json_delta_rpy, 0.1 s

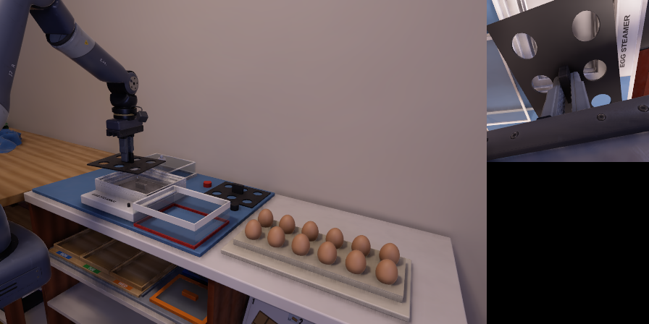R 513 78 137, 0 0 -100, -99 -16 0, 11. Base. Camera -143 -667 426, 85 44 -29, 47 -88 6

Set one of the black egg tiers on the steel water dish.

{"arm": {"position": {"x": 5.7, "y": -4.6, "z": -5.9}, "rotation": {"roll": 0.2, "pitch": 0.3, "yaw": -1.3}, "grip": 0.00}}
